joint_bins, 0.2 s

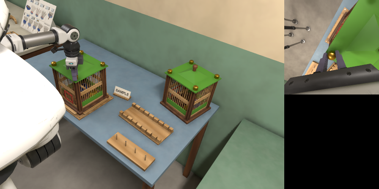R joints -91 106 93 97 74 86 -139, 625 354 251, -1 1 -100, 71 70 0, 25. Torso joints 675. Base. Camera 100 -441 889, 63 46 -63, 63 -77 7

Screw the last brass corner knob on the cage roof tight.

128 122 123 129 134 133 208 33 128 128 128 128
